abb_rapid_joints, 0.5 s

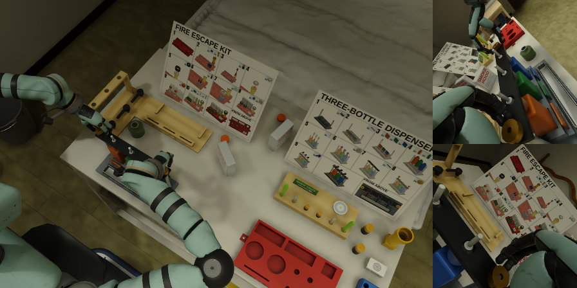R joints 92 66 -64 125 93 -97 103, 505 -131 183, -1 -1 -100, 99 14 -1, 31, tips 12 17 104, 21 61 105, 5 62 106. L joints 106 73 -86 109 129 -54 -6, 505 124 182, 1 1 -100, -31 95 1, 33, tips 13 -17 104, 20 -62 105, 6 -63 105. Torso joints 173. Base. Camera 237 -497 1192, 38 25 -89, 54 -84 0
T_ROB_R: MoveAbsJ [92.1,66.4,-64.3,124.6,93.1,-97.4,102.8], vmax, fine, tool0;
T_ROB_R: g_MoveTo 31.5;
T_ROB_R: Set_thumb [12.0,17.2,104.2];
T_ROB_R: Set_index [20.7,60.7,105.5];
T_ROB_R: Set_middle [5.5,61.8,105.7];
T_ROB_L: MoveAbsJ [105.8,73.4,-86.4,109.4,129.3,-54.2,-6.3], vmax, fine, tool0;
T_ROB_L: g_MoveTo 32.5;
T_ROB_L: Set_thumb [13.4,-17.4,104.1];
T_ROB_L: Set_index [20.0,-62.4,105.5];
T_ROB_L: Set_middle [5.7,-62.6,105.1];
Set_torso [172.8];
Set_base [0.0,0.0,0.0];

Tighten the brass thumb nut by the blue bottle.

T_ROB_R: MoveAbsJ [77.4,67.4,-47.6,110.7,117.5,-77.5,15.3], vmax, fine, tool0;
T_ROB_R: g_MoveTo 32.1;
T_ROB_R: Set_thumb [12.9,17.4,104.2];
T_ROB_R: Set_index [19.9,61.2,105.5];
T_ROB_R: Set_middle [5.5,62.1,104.9];
T_ROB_L: MoveAbsJ [123.9,69.7,-103.3,124.7,87.3,-65.0,94.3], vmax, fine, tool0;
T_ROB_L: g_MoveTo 31.8;
T_ROB_L: Set_thumb [12.9,-17.2,104.1];
T_ROB_L: Set_index [20.0,-61.4,105.5];
T_ROB_L: Set_middle [5.7,-61.7,105.0];
Set_torso [171.2];
Set_base [-0.1,0.0,0.0];
